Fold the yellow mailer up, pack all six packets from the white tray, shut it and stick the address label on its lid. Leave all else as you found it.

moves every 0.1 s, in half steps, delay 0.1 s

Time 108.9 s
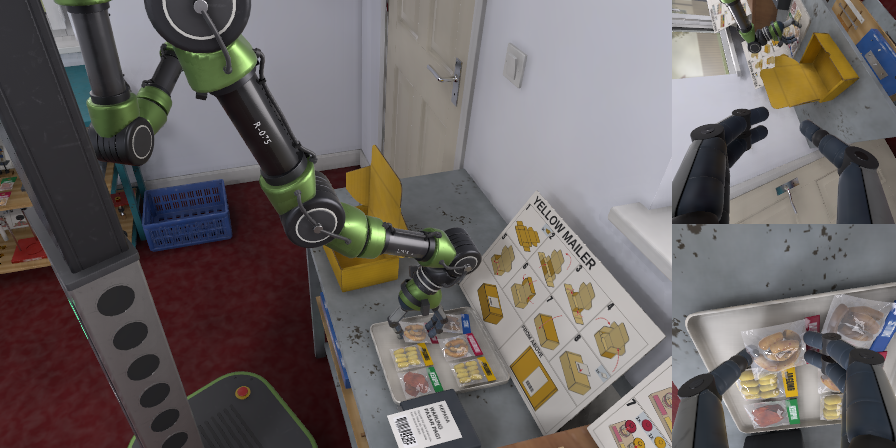C539 R538734449502600501598498517048t500464645i512529646m488530646e484633429 L445652557580542457471590533034t500526645i512475647m488475647e385637495

R461504489
R458504489
R458504489i500486497m500486497
R466504492
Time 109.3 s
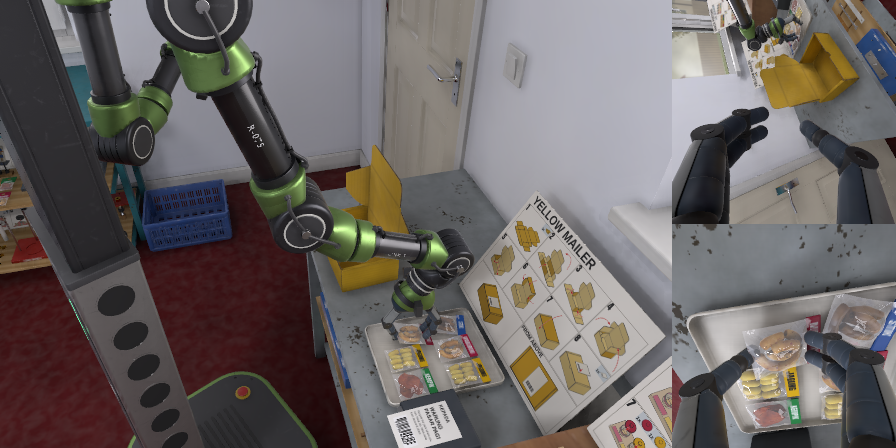C539 R534734447503600501598497517048t500465645i512530646m488530646e478635427 L445652557580542457471590533034t500526645i512475647m488475647e385637495

hold
hold
hold
hold
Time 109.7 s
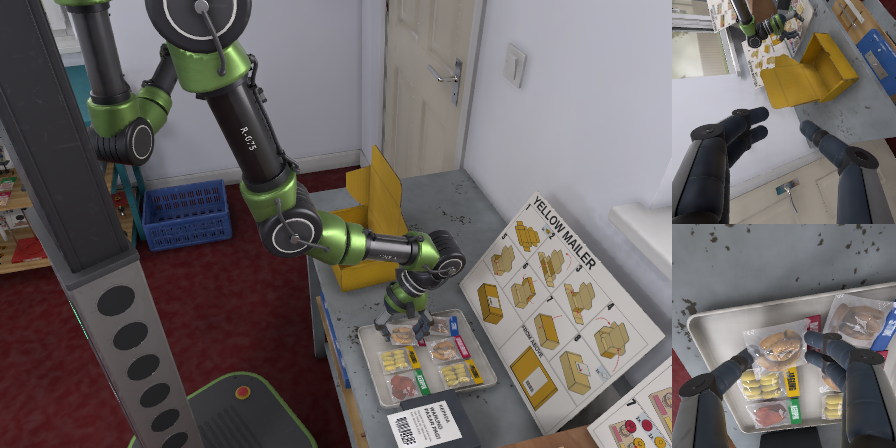C539 R531734447502600501598497517048t500465645i512530646m488530646e475635426 L445652557580542457471590533034t500526645i512475647m488475647e385637495

R496488501500500500500
R498472504500500497500
R505458506501500492500
R512452505502500487500t500516497i500486497m500486497
